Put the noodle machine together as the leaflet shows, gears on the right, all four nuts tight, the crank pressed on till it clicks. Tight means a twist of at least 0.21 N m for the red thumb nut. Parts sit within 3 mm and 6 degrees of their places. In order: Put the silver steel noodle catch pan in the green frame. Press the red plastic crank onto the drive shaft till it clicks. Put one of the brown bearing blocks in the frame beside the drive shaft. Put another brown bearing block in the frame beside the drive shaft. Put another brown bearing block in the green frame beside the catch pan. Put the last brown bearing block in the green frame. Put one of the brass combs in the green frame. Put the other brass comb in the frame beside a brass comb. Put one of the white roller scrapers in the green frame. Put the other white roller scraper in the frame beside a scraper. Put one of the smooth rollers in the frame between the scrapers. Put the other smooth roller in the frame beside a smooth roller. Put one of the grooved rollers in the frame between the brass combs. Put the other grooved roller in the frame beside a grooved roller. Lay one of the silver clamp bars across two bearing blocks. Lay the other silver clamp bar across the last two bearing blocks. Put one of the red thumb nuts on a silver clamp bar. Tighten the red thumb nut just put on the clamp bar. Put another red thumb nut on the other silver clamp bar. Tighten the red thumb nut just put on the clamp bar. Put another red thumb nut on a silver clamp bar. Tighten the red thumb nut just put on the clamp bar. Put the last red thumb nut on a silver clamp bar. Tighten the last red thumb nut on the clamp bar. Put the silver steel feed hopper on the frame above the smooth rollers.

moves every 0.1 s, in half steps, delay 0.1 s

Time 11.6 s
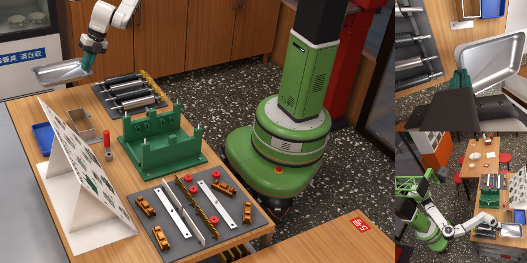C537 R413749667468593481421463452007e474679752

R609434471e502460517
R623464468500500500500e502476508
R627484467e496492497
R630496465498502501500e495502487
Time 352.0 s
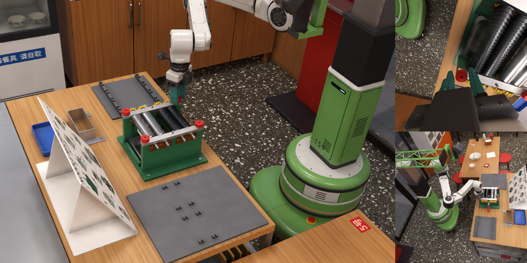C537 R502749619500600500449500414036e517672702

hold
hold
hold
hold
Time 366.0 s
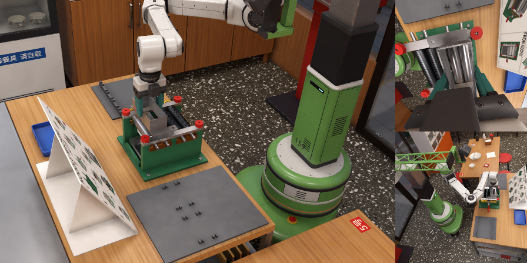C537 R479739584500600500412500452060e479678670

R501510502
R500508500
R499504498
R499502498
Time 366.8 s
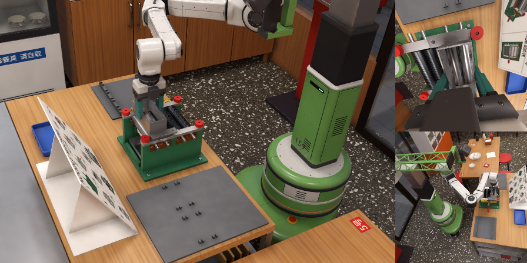C537 R479741584501600500412500453060e479680670

R497502504
hold
R500500496
R503500496
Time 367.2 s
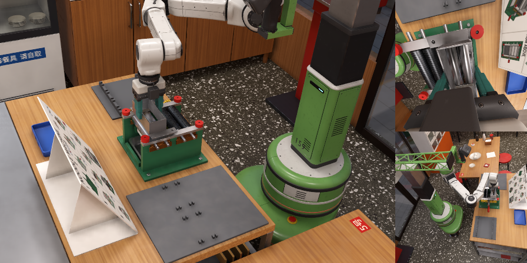C537 R479741585500600500412501453060e480680671

R506500499
R505502502
R501508502
R501510502
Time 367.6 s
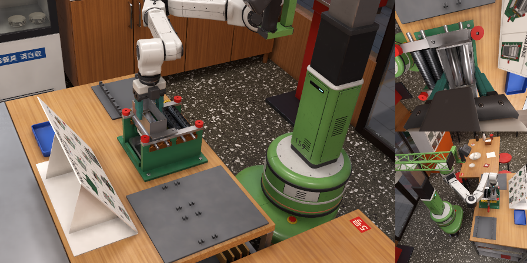C537 R479741584500600500412500452060e480680671

R501508502
R501506502
hold
hold
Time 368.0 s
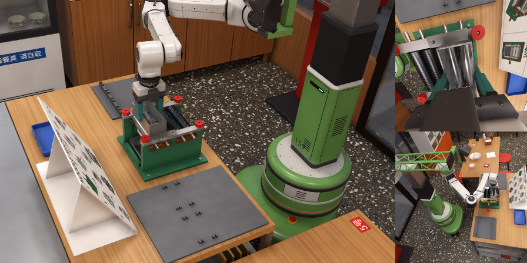C537 R479744584500600500412500452060e480682671

hold
R503500501500500500515
R503500501500500500510
hold
hold
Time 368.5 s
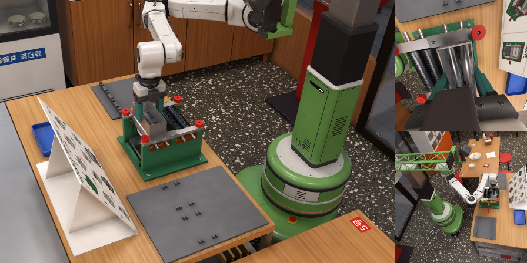C537 R479744584500600500412500452060e480682671

R500500500
hold
R500490500
R500476500
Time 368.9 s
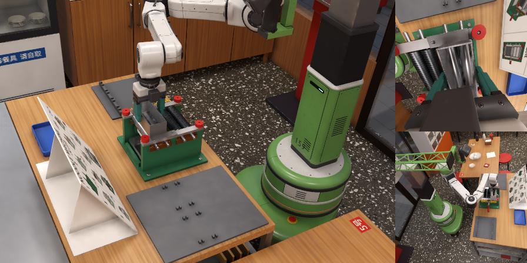C537 R479744585500600500412500452070e480682671

R500456500
R500436500
R500426500e497452499
R500430500e497454499
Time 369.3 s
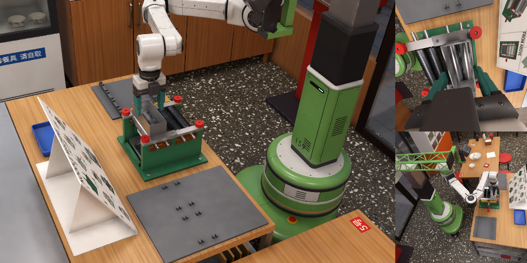C537 R479735584500600500412500452070e479677671

R500444500
R500462500
R500480500
R500492500
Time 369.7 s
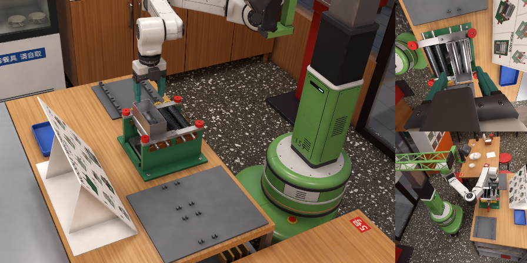C537 R479724584500600500412500452070e479670671

hold
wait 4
R498500501
hold
hold
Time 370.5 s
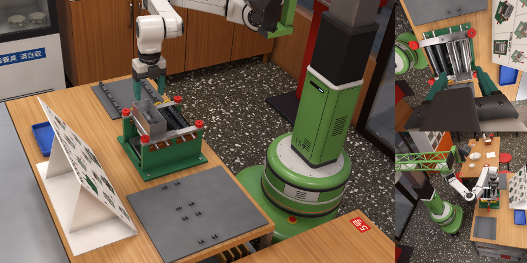C537 R479723584500600500412500452070e479669670

hold
hold
hold
hold
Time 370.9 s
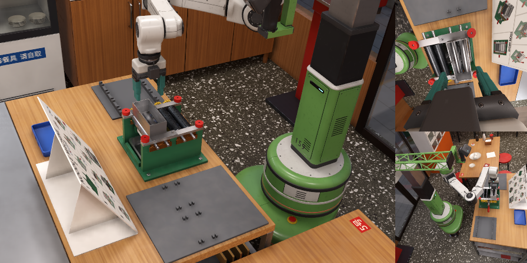C537 R479723584500600500412500452070e479669671

hold
hold
hold
hold
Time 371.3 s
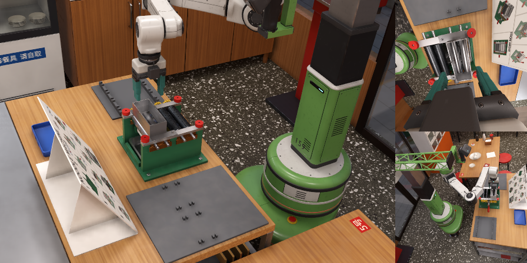C537 R479723584500600500412500452070e479669671

done
